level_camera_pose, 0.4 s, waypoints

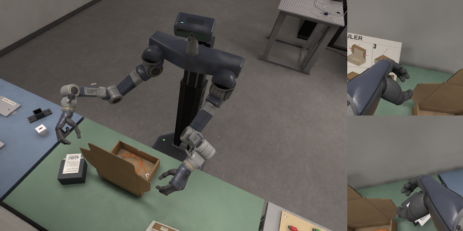R -418 912 598, 54 64 -54, -71 1 -70, 36, tips 15 21 124, 24 72 125, 7 72 125, -10 40 66, -21 39 59. L 6 912 393, -76 64 8, 10 0 100, 27, tips 15 -26 124, 24 -68 125, 6 -68 125, -10 -40 66, -22 -39 59. Base. Camera 1174, 5 76 65, 100 -7 0
R395728399554564446429501430036t500500500i500500500m500500500r500500500l500500500 L501728348424564508510500600027t500500500i500500500m500500500r500500500l500500500 B500500500

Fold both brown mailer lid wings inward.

R404730391554564446429500430029t500504500i500496500m500496500r500500501l500500501 L491730350424564507509500600027l501500500
